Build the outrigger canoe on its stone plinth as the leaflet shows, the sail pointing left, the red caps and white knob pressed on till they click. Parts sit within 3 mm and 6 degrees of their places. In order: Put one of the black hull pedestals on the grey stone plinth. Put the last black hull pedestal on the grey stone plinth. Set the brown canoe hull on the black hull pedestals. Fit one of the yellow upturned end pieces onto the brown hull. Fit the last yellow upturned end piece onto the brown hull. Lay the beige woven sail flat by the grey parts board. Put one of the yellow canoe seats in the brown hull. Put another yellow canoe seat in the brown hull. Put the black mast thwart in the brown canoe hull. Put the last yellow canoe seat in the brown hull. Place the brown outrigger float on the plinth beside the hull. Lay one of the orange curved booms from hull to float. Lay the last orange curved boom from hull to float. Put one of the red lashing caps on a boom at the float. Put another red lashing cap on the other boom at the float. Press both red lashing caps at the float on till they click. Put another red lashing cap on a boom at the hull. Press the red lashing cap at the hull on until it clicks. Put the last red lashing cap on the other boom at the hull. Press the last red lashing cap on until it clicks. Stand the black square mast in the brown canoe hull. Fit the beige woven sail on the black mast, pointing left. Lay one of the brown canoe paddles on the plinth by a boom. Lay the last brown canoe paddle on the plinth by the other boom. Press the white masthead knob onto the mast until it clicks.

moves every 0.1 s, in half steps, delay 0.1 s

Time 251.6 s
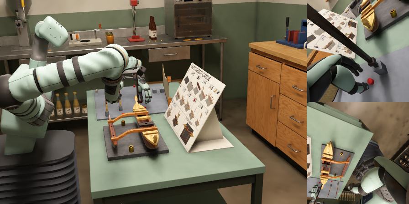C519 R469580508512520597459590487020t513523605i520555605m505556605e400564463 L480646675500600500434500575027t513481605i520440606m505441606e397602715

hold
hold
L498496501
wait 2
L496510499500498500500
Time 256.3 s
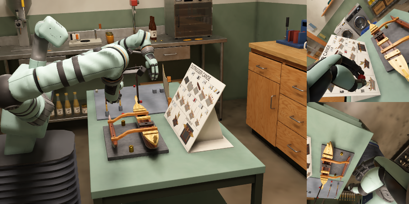C519 R469580508512520597459590487020t513523605i520555605m505556605e400564463 L493606644500600500447500585008t513471604i520450605m506450605e421586699

L501484398498510499500
L494490398499508498500
L488492399499508498500e532488447
L482494399499510498500
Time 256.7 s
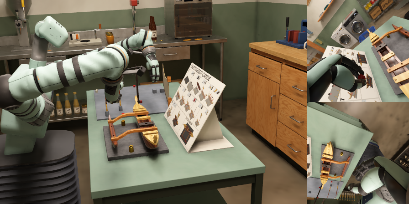C519 R469580507512520597459590487020t513523605i520555605m505556605e400564463 L494603621500600500453500589008t513471604i520450605m506450605e430584687

L475496399498510499500
L469498401498508499500
L464500404499508498500
L457502406499510498500
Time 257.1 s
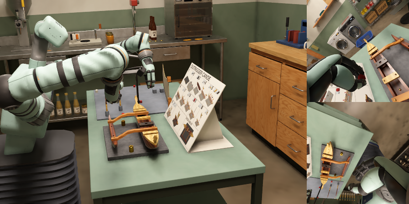C519 R469580507512520597459590487020t513523605i520555605m505556605e400564463 L489603598501600500460501592008t513471604i520450605m506450605e436581675

L451504411498510499500
L444506413498508499500
L439512416498508499500
L433520422498510499500
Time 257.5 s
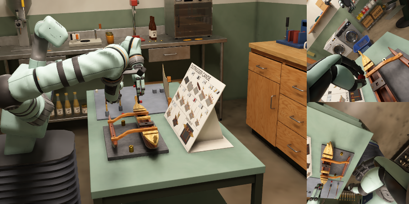C519 R469580507512520597459590487020t513523605i520555605m505556605e400564463 L479605577502600499466501594008t513471604i520450605m506450605e440580664

L431528430500510500500
L428538439500510500500
L430550448498510499500
L437566461498508499500
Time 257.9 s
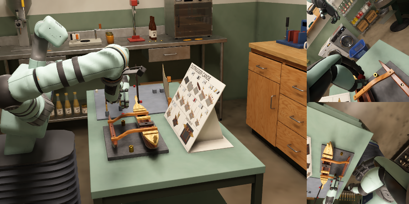C519 R469580507512520597459590487020t513523605i520555605m505556605e400564463 L462615560502600499474501597008t513471604i520450605m506450605e442582654

L448578470498508499500e508536481
L466576482498508499500e507544490
L481568492500506500500
L492552500500504500500
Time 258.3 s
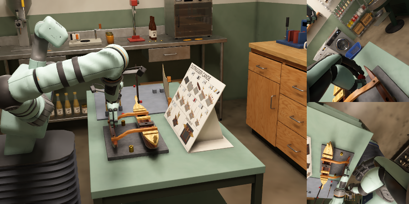C519 R469580507512520597459590487020t513523605i520555605m505556605e400564463 L455630555502600499479502598008t513471604i520450605m506450605e443589652

L497534503
L495514503
L496500501
hold
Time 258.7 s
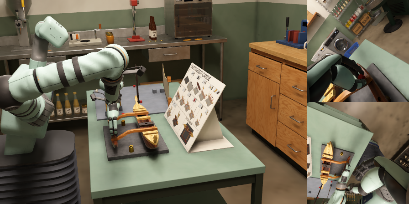C519 R469579507512520597459590487020t513523605i520555605m505556605e400564463 L454637555502600499480502598008t513471604i520450605m506450605e444595652

L499498502
hold
L498500501498500499500
L498502501
L498504501499500498500
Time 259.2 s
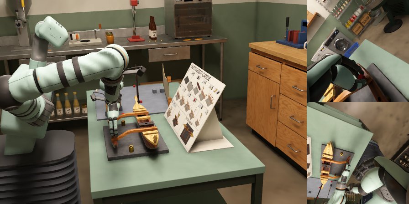C519 R469580507512520597459590487020t513523605i520555605m505556605e400564463 L454637555502600498480502598008t513471604i520450605m506450605e444595652

L498504501
L498504501
L499506502
L498506501
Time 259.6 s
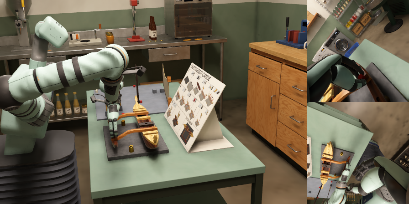C519 R469580507512520597459590487020t513523605i520555605m505556605e400564463 L454639555503600498480503598008t513471604i520450605m506450605e444596653

L498502501
L498500501
hold
hold
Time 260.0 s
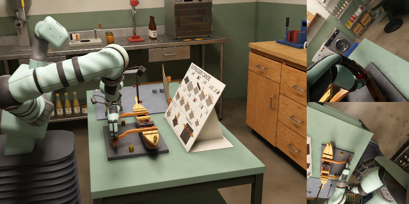C519 R469580507512520597459590487020t513523605i520555605m505556605e400564463 L454640555503600498480503598008t513471604i520450605m506450605e444597653

hold
Lt500498500i500501500m500502499
Lt500501500i500501500m500501500
Li500499500m500499500
Lt500501500i500498500m500498500
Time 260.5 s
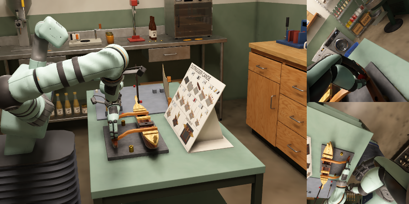C519 R469580507512520597459590487020t513523605i520555605m505556605e400564463 L454640555503600498480503598009t512472604i520450605m506450605e444597653

Lt500502500i500497500m500497500
Lt500503500i500497500m500497500
Lt500505500i500494500m500494500
Lt500505500
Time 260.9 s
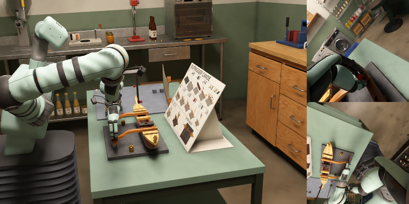C519 R469580507512520597459590487020t513523605i520555605m505556605e400564463 L455640555503600498480503598014t512474604i520448605m506447605e444597653

hold
hold
L498488501
L498474501
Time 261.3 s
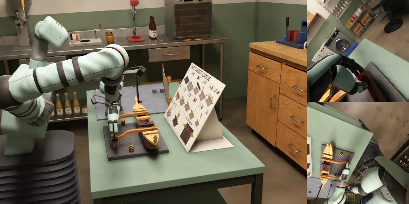C519 R469580507512520597459590487020t513523605i520555605m505556605e400564463 L454640555503600498480503598023t512478604i520443605m506442605e444597653

L504454507500498500500t500502500i500498500m500498500
L516434517500494500500
L534430535500492500500
L549442552499492502500
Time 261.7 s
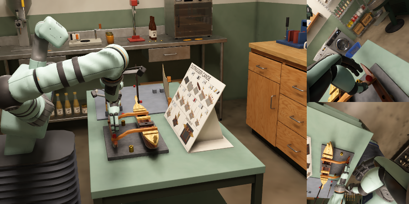C519 R469580507512520597459590487020t513523605i520555605m505556605e400564463 L456631557503600498478503598026t512480604i520441605m506441605e443591654

L561454568500492500500
L563466577500492500500
L559476582500492500500
L554482587502492501500
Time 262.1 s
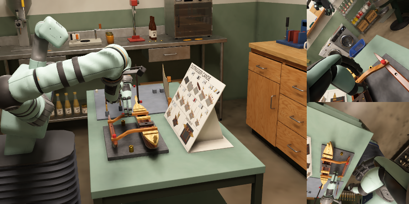C519 R469580508512520597459590487020t513523605i520555605m505556605e400564463 L471620573503600497471503596027t512480604i520441605m506440605e440588667

L549486589502490501500
L544488592500490500500
L538492597500492500500
L533494599502492501500
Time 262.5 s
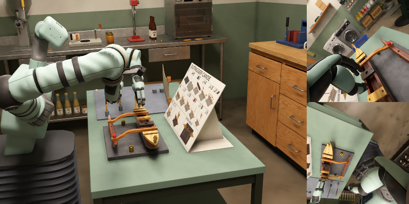C519 R469580507512520597459590487020t513523605i520555605m505556605e400564463 L480618591502600498465503594027t512480604i520441605m506440605e437589676

L530494598502490501500
L527496600502490501500
L522496602502492501500
L518496603501492502500
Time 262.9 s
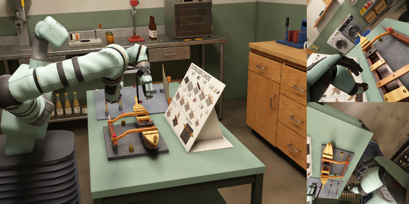C519 R469580507512520597459590487020t513523605i520555605m505556605e400564463 L487617613502600498459502591027t512480604i520441605m506440605e431590688

L511496603500492500500
L508498602500492500500
L504500606502490501500
L501500604502490501500
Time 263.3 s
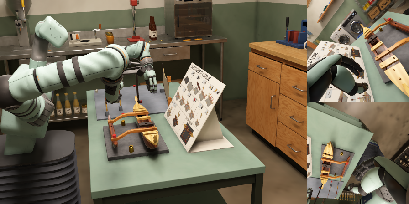C519 R469580507512520597459590487020t513523605i520555605m505556605e400564463 L490617635502600498454502589027t512480604i520441605m506440605e422592698

L496500605502492501500
L490502604501492502500
L487504602501490502500e458496529
L480508603502490501500
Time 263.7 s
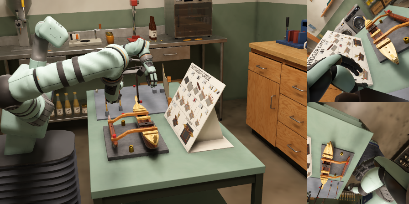C519 R469580508512520597459590487020t513523605i520555605m505556605e400564463 L489618661501600499447501585027t512480604i520441605m506440605e411592707

L475512601502492501500
L469518597500492500500
L466526594500490500500
L461534589501492502500
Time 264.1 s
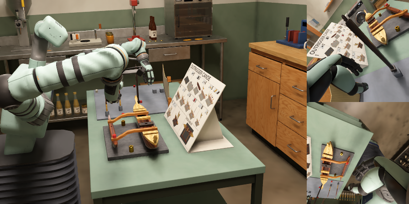C519 R469580508512520597459590487020t513523605i520555605m505556605e400564463 L485621681501600499442501581027t512480604i520441605m506440605e402592712

L460546578501492502500
L461560568502490501500
L468568551502492501500
L479568529502494501500e481516507
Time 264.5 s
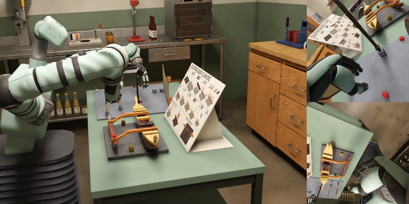C519 R469579508512520597459590487020t513523605i520555605m505556605e400564463 L476632698500600500436500577027t512480604i520441605m506440605e391595717

L488560513500496500500e491514504
L494542505500498500500
L498522499
L499506498
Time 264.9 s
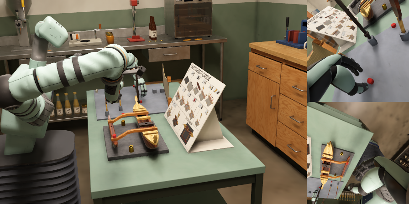C519 R469580508512520597459590486020t513523605i520555605m505556605e400564463 L473646703500600500434500575027t512480604i520441605m506440605e387598719

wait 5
L498496499
hold
hold
L498510499
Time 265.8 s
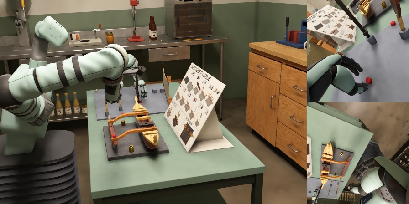C519 R469580508512520597459590487020t513523605i520555605m505556605e400564463 L473647702500600500434500575027t512480604i520441605m506440605e387598718

L497522497500498500500
L497524497
L496522499
L498516499
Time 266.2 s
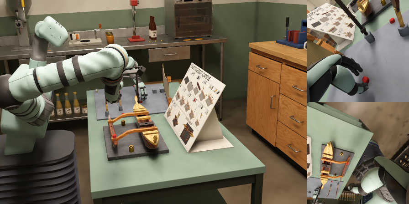C519 R469580508512520597459590487020t513523605i520555605m505556605e400564463 L473652702500600500433500574027t512480604i520441605m506440605e387601719

L498510499
hold
hold
Lt501498500i500502500m500503500
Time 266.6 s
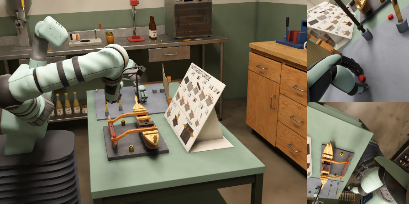C519 R469580508512520597459590487020t513523605i520555605m505556605e400564463 L473654702500600500433500574027t512480604i520441605m506440605e387601718

Lt501495500i500505500m500505500
Lm500505500
Lt500496500i500505500m500505500
Lt500497500i500505500m500505500
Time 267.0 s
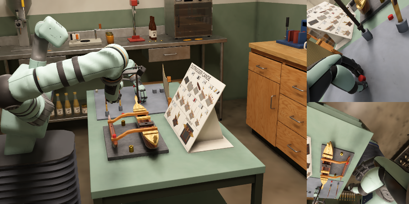C519 R469579508512520597459590487020t513523605i520555605m505556605e400564463 L473654702500600500433500574018t513476604i520445605m506445605e387601718

Lt500497500i500505500m500505500
Lt500497500i500505500m500505500
Lt500497500i499505500m500505500
Lt500501500i499505500m499500500
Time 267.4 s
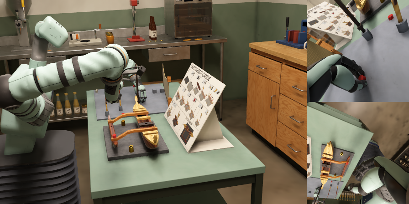C519 R469579508512520597459590487020t513523605i520555605m505556605e400564463 L473654702500600500433500574010t513474604i520451605m506451606e387601718

Lt500499500i500503500m499502499
Lt500495498i500501499m500503498
Lt501490497i499502498m500505498
hold
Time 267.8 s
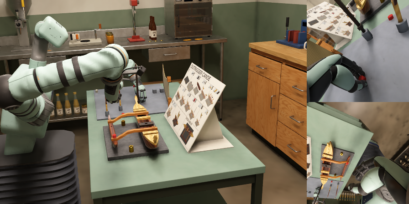C519 R469580508512520597459590487020t513523605i520555605m505556605e400564463 L473654702500600500433500574008t513473604i520453605m506452605e387601718

L498492499t500492498i499503499
L498486499
L498480499
L498476499
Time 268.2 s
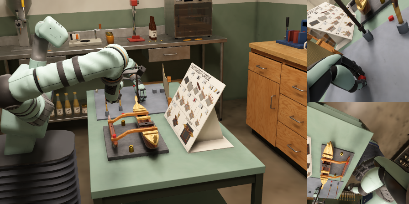C519 R469580508512520597459590487020t513523605i520555605m505556605e400564463 L473652702500600500433500574008t513473604i520452605m505452605e387601719

L498476499
L498478499
L498484499
Lm500505498
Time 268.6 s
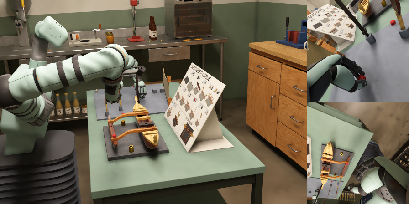C519 R469579508512520597459590487020t513523605i520555605m505556605e400564463 L473648702500600500433500574008t513473604i520452605m505452605e387599719

Lt500492498i499504499
hold
L498494499
L496476499500502500500t500493498i500503499
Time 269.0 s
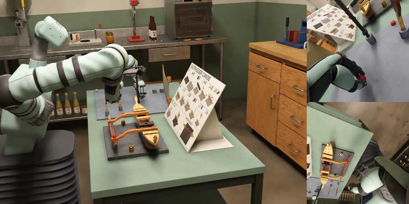C519 R469580508512520597459590487020t513523605i520555605m505556605e400564463 L473648702500600500433500574008t513473604i520453605m506452605e387599719

L494454498500506500500m499504498
L486428492502508501500t500494498i500502499
L478410481502510501500
L468408468500510500500i499502499
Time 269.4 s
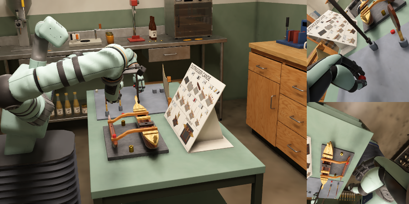C519 R469579508512520597459590487020t513523605i520555605m505556605e400564463 L472636701500600501437499577008t513473604i520453605m505452605e386595719

L459418457500512500500m500503499
L450432444499512502500
L445446432499512502500
L445462424499512502500t500494499
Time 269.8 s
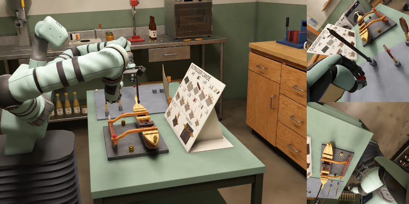C519 R469580508512520597459590487020t513523605i520555605m505556605e400564463 L461619688500600502444498583008t513473604i520453605m505452605e379585719

L449472416499512502500
L453482411499510502500
L454488407499510502500e507490496
L459492405498512501500e515498498
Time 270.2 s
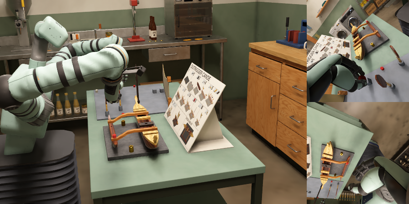C519 R469580508512520597459590486020t513523605i520555605m505556605e400564463 L451615668499600503451497587008t513473604i520453605m505452605e377582718

L464496404498512501500e530504496
L466498403499512502500
L470498402499512502500
L475498399498512501500
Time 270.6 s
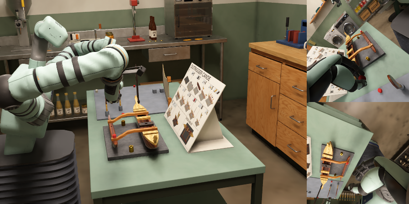C519 R469580508512520597459590486020t513523605i520555605m505556605e400564463 L445614650498600504458496591008t513473604i520453605m505452605e382582718

L480500398498512501500
L484504397498512501500
L488508399498512499500
L494514400500512500500
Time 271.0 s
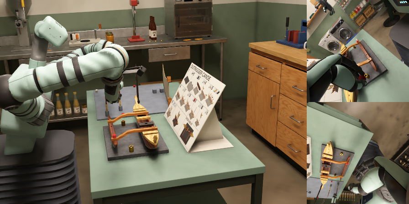C519 R469580508512520597459590486020t513523605i520555605m505556605e400564463 L442616625498600504468496594008t513473604i520453605m505452605e405586710

L500520402499510502500
L506536408498510499500
L509550419498512499500
L508558444498510499500
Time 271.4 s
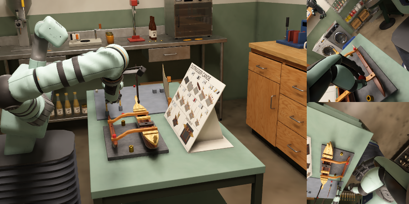C519 R469580507512520597459590487020t513523605i520555605m505556605e400564463 L444624605497600505476494597008t513473604i520453605m505452605e424590696

L503560470498508499500
L499550489
L498534499
L498516501
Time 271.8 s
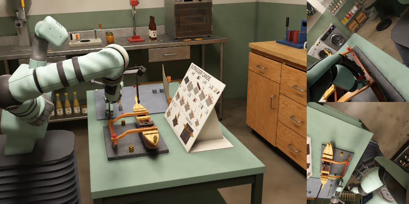C519 R469580508512520597459590487020t513523605i520555605m505556605e400564463 L444634601497600505479495598008t513473604i520453605m505452605e427597693

hold
hold
hold
hold
hold
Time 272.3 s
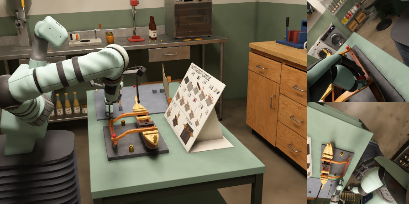C519 R469580507512520597459590487020t513523605i520555605m505556605e400564463 L444636601497600504479495598008t513473604i520453605m505452605e427599693

hold
L497498503
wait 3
R497500503
R502510507500502506500
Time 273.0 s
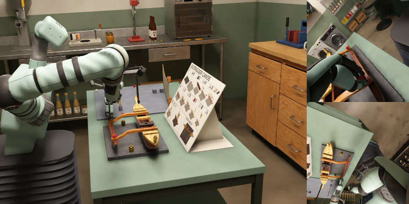C519 R469580507512520597459590487020t513523605i520555605m505556605e400564463 L444636601497600504479495598008t513473604i520453605m505452605e427599693

R508528515503506520500e528526491 Li500501499
R514548531503510532500e543540488
R518566551498510543500e560546493
R517578576491510554500e579548500
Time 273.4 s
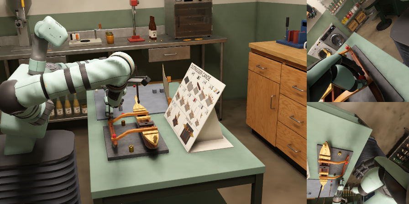C519 R471586511514520597446584490020t513523605i520555605m505556605e405569462 L444636601497600504479495598008t513473604i520452605m505452605e427599693

R509582603480508561500e595544516
R496580622467504561500e607530533
R478574633452500559500e611510554
R461568626435500552500e608490571
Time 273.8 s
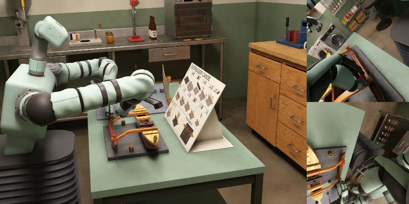C519 R473608535503544590413545481020t513523605i520555605m505556605e430577469 L444636601497600504479495598008t513473604i520452605m505452605e427599693

R449556610422502538500e597468587 L498496501
R442546583416506523500e578448596
R444536555416512511500e556440594
R454526528421514500500e538438590
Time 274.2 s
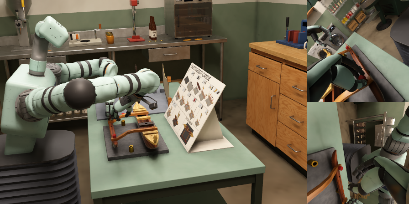C519 R463621554489582556405509469020t513523605i520555605m505556605e445571483 L444636601497600504479495598008t513473604i520452605m505452605e427599693

R466516509431514492500e520436581
R475508499447512489500e509450563
R485502495464510489500e504468543
R493500496481506494500e503486524
